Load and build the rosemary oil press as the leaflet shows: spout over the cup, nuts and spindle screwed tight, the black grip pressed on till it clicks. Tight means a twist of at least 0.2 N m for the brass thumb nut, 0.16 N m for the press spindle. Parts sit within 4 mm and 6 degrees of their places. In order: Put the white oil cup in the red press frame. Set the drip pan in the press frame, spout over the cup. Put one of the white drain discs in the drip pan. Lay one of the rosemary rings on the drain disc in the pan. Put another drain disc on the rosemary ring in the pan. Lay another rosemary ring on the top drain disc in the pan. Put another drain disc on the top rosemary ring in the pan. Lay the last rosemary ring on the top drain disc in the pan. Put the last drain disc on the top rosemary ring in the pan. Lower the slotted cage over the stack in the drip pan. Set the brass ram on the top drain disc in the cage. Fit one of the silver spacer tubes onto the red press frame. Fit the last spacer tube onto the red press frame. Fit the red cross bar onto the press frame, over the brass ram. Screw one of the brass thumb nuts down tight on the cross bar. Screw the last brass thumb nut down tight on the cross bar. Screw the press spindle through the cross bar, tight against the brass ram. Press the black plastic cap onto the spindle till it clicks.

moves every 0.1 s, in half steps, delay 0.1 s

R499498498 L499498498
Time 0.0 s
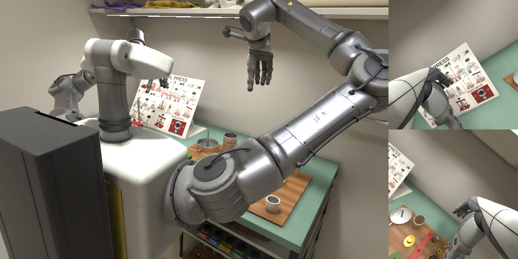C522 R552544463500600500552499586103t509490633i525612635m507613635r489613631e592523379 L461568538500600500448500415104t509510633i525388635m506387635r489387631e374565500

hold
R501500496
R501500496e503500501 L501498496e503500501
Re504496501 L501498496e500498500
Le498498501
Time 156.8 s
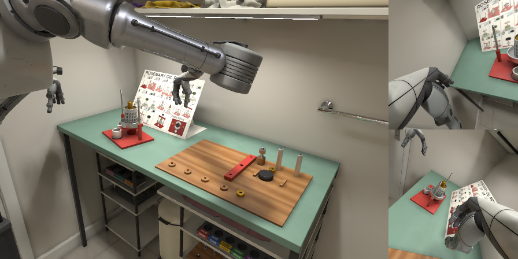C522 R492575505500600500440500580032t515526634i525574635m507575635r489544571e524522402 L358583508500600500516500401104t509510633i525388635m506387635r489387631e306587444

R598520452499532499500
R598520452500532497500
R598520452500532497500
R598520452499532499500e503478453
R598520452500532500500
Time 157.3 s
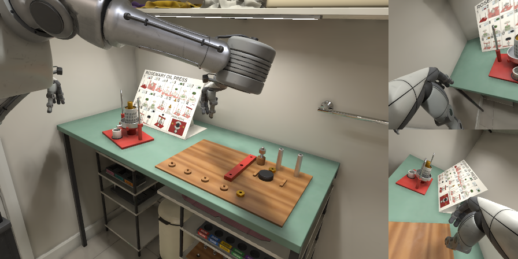C522 R522582491500600500469500595032t515526634i525574635m507575635r489544571e526516382 L358583508500600500516500401104t509510633i525388635m506387635r489387631e306587444

R598520452501532499500
R598518452500532497500
R599518450499532499500
R598518452499532499500
R598520452500532497500
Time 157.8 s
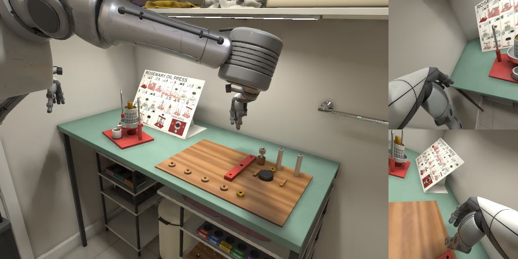C522 R549587478499600500499500600032t515526634i525574635m507575635r489544571e525513373 L358582508500600500516500401104t509510633i525388635m506387635r489387631e306587444

R598520452500532497500
R595520452500530497500
R591516456501530499500
R582516459500528500500
R570514464499524499500
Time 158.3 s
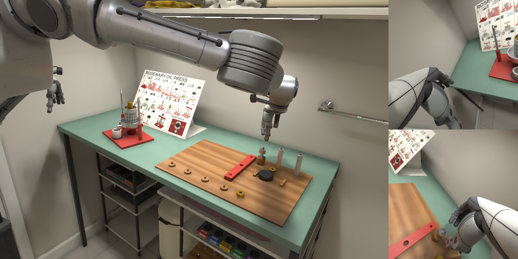C522 R575593466499600500526500597032t515526634i525574635m507575635r489544571e524515372 L358582508500600500516500401104t509510633i525388635m506387635r489387631e306587444

R553510473500518497500
R538506481500514497500
R522502488
hold
R500498500
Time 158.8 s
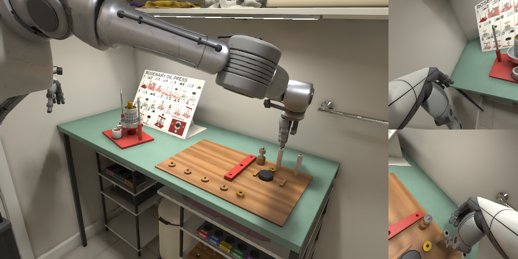C522 R585595462499600500536500593032t515526634i525574635m507575635r489544571e524517373 L358583508500600500516500401104t509510633i525388635m506387635r489387631e306587444

hold
hold
R496496499500502500500
hold
hold
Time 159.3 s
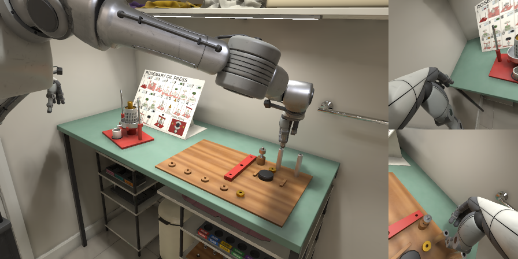C522 R585595462499600500537500593032t515526634i525574635m507575635r489544571e524517373 L358583508500600500516500401104t509510633i525388635m506387635r489387631e306587444

hold
hold
hold
R496496502
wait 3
R496518499
R496538499
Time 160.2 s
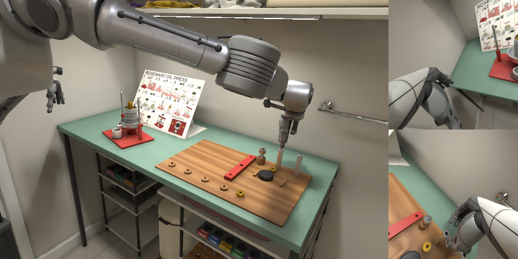C522 R584595462500600500537500593032t515526634i525574635m507575635r489544571e524518374 L358583508500600500516500401104t509510633i525388635m506387635r489387631e306587444

R496548499e493530519
R496548499500500497500e495524517
R496546499e493528519
R496542499
R496532499
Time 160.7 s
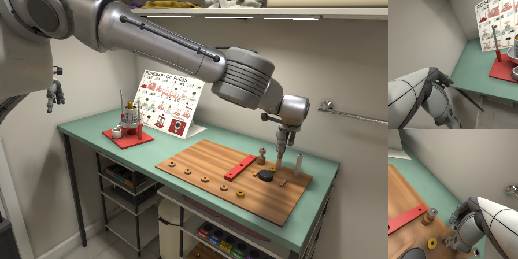C522 R584608462500600500537500593032t515526634i525574635m507575635r489544571e522525378 L358582508500600500516500401104t509510633i525388635m506387635r489387631e306586444

R497520500t500501500i500499500m500498500
R497510500t501504500i500496500m500495500
hold
R497498497t501504500i500495500m500495500
Rt501503500i500495500m500495500
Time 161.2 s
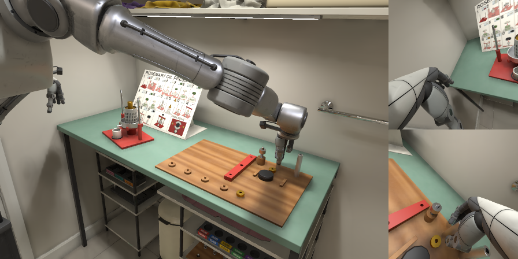C522 R584613462500600500537500593024t515530634i525571635m507570635r489544571e521527379 L358583508500600500516500401104t509510633i525388635m506387635r489387631e306586444

Rt500503500i500495500m500495500
Rt500503500i500495500m500495500
Rt500503500i500495500m500495500
Rt501503500i500495500m500495500
Rt501504500i500495500m500494500
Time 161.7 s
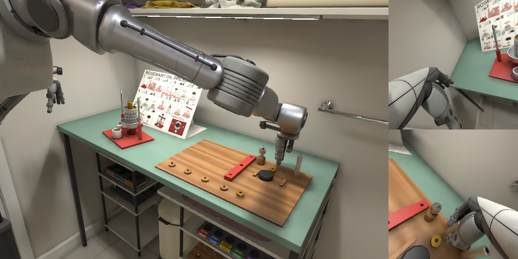C522 R584613462500600500537500593013t516534634i525563635m507563636r489544571e521527379 L358583508500600500516500401104t509510633i525388635m506387635r489387631e306586444

Rt500499500i500495500m500500499
hold
Rt501507498i499498499m499495498
Rt502515496i499496498m499492497r500500497
Rt501514496m499492498
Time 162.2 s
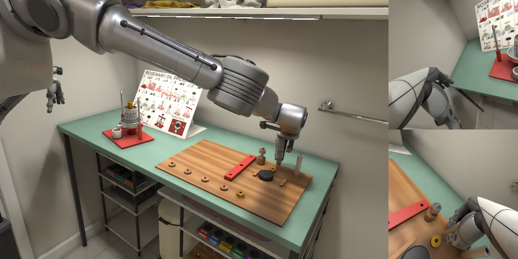C522 R584613462500600500537500593010t516534634i525560636m507561635r489544571e521527379 L358583508500600500516500401104t509510633i525388635m506387635r489387631e306586444

Rt501512497i499495498r500500497
Rt501511497r500500497
R497492500t501511497m500493497r500500497
R497472500t501511497r500500497
R496446499t501511497r500501497
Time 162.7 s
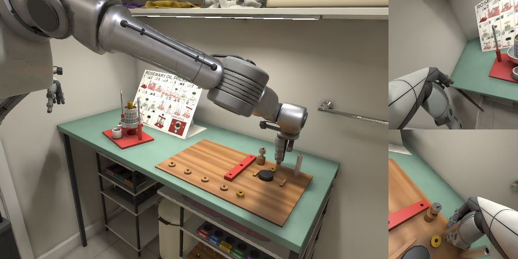C522 R584612462500600500537500593008t516535634i525559635m507561636r489544565e522526378 L358583508500600500516500401104t509510633i525388635m506387635r489387631e306586444

R490420502500498500500t500511497r500501497
R479406508500496500500t501512497r500501497
R454412523500492500500t501514496i499494498m499492496
R427432536500488500500t501516495i499493497m499491496r500501498
R411456545500484500500t501516495i498493497
